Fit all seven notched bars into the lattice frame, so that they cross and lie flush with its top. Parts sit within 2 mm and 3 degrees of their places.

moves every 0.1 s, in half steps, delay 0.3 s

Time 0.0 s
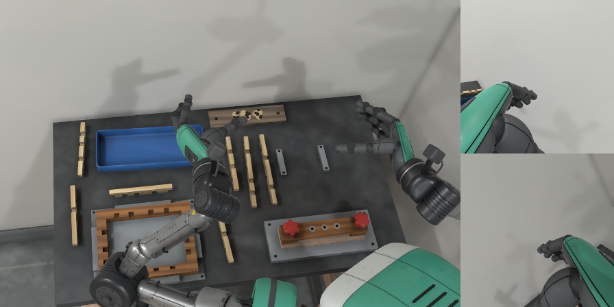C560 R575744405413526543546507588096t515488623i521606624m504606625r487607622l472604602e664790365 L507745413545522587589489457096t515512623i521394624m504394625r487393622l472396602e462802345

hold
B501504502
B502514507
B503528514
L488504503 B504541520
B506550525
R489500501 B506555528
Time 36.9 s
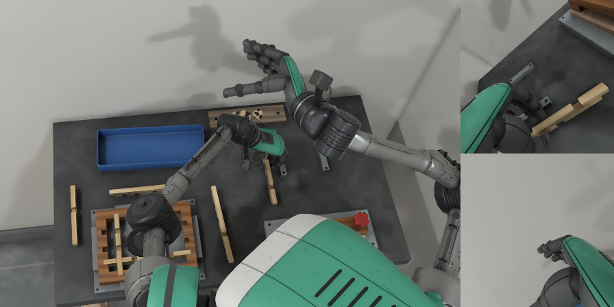C560 R518713415408525530533507594096t515488623i521606624m504606625r487607622l472604602e625744372 L546858446500600500401500485019t516471624i524437625m507435625r490460566l479461560e478797377

L500494500t500497500i500504500m500505500
L500474500t500496500i500505500m500505500
L494450497500496500500t500501500i500505500m499505500
L470430485500482500500t500497499i500501499m499501499e424488492
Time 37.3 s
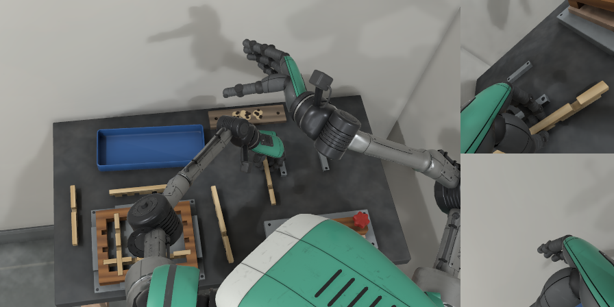C560 R518713415408525530533507594096t515488623i521606624m504606625r487607622l472604602e625744372 L546860446500600500401500485012t515468624i524441625m507440625r490460566l479461560e479798376

L440424467499464499500t501492497i499502498m499502498r500500498l500500498
L409442450499446499500t501489497r500500497l501500497
L392464439499434499500i499503499m500503499r500500497
L383484434496430499500t501492498i499504499r500500497l501499497
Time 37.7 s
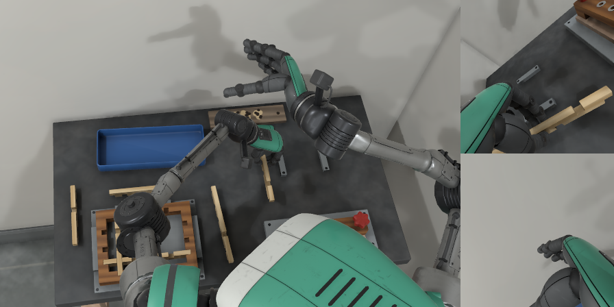C560 R519713415408525530533507594096t515488623i521606624m504606625r487607622l472604602e625744372 L542849445500600501403500477009t515469624i524444625m506444625r490460566l479461560e472796376

L380494434496430499500r500500497
L380500436497432500500t500493498m500504498l500500498
L380502436497434500500r500500497l500500498
L380502434499436499500
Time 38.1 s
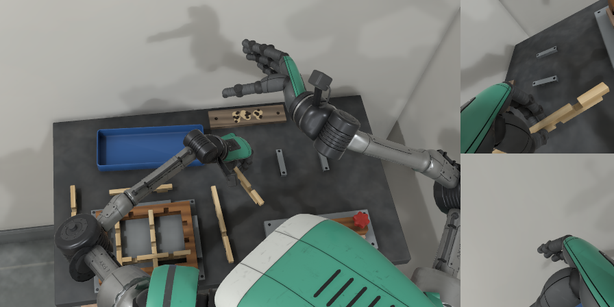C560 R518713415408525530533507594096t515488623i521606624m504606625r487607622l472604602e625744372 L521842432500600500423500437008t515466624i524443625m506443625r490460562l479460556e444795363

L380502434497436500500r500499497l500499498
L382502432497438500500
L382504432497438500500
L386512431499442501500r500499499l500499498
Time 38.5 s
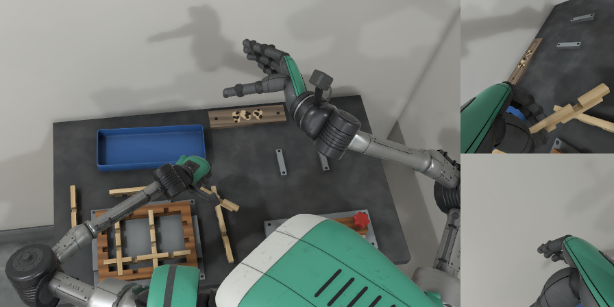C560 R518713415408525530533507594096t515488623i521606624m504606625r487607622l472604602e625744372 L497842419501600501459501409008t515466624i523443625m506443625r490460559l479460554e424787343

L396520438499448501500
L426530453497462500500
L453536471497476500500r499499499
L479528488499488501500
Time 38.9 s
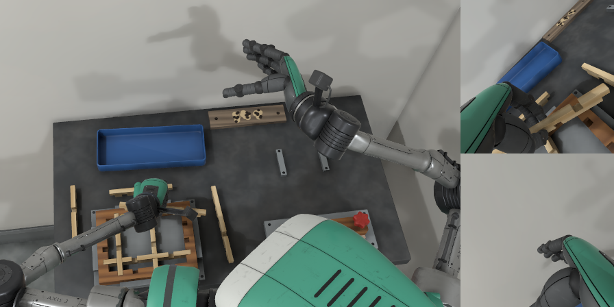C560 R518713415408525530533507594096t515488623i521606624m504606625r487607622l472604602e625744372 L474843405501600501499501400008t515466624i523443625m506443625r490459557l478459551e414767328

hold
hold
hold
L497506500506498497500
